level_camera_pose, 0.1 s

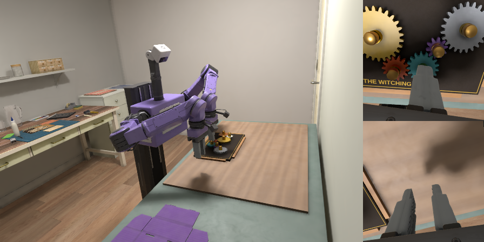R 31 454 928, 0 100 0, -56 0 -83, 27. L 107 486 1157, 1 100 -2, -53 -1 -85, 0. Base. Camera 1356, -3 31 95, 99 11 0
R508614482500600500444500417027 L527622539501600498447499415000 B500500500

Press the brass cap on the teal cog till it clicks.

L527624539500600500447500415000
